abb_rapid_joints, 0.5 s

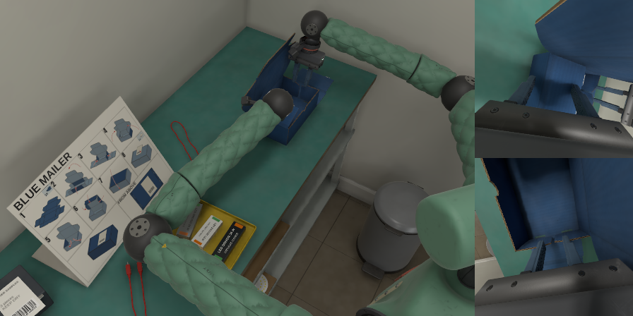R joints 78 52 -67 85 92 -99 -78, 865 -396 83, -5 18 -98, 94 34 2, 34. L joints 80 17 -77 102 52 -76 111, 803 -193 92, 52 -34 -78, 29 -79 54, 71. Torso joints 463. Base. Camera 36 543 1127, 50 -40 -77, -62 -79 1
T_ROB_R: MoveAbsJ [78.1,51.9,-67.0,84.7,91.6,-99.1,-77.6], vmax, fine, tool0;
T_ROB_R: g_MoveTo 34.4;
T_ROB_L: MoveAbsJ [79.9,16.6,-77.4,101.9,52.2,-76.2,110.6], vmax, fine, tool0;
T_ROB_L: g_MoveTo 70.6;
Set_torso [463.2];
Set_base [0.0,0.0,0.0];

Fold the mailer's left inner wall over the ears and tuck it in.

T_ROB_R: MoveAbsJ [77.8,51.8,-67.4,84.6,91.5,-99.4,-77.5], vmax, fine, tool0;
T_ROB_R: g_MoveTo 34.1;
T_ROB_L: MoveAbsJ [85.7,9.6,-83.8,93.3,59.2,-90.3,103.5], vmax, fine, tool0;
T_ROB_L: g_MoveTo 54.6;
Set_torso [462.3];
